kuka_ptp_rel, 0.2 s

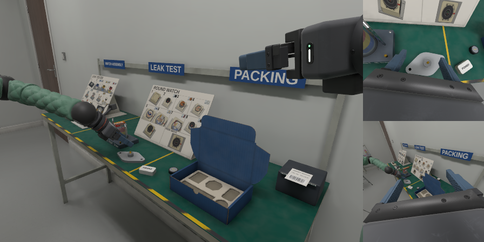R joints 29 35 34 125 -79 89 -22, 581 -453 436, 58 81 -11, 81 -56 15, 110. L joints 79 58 -93 133 -148 66 74, 693 177 78, 70 -17 -69, -24 -97 0, 84. Torso joints 596. Base. Camera 255 -556 438, 69 65 -31, 68 -73 1

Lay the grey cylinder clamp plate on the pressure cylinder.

L: PTP_REL {A1 -0.68, A2 -1.76, A3 0.17, A4 -0.27, A5 -0.55, A6 0.85, A7 0.31}
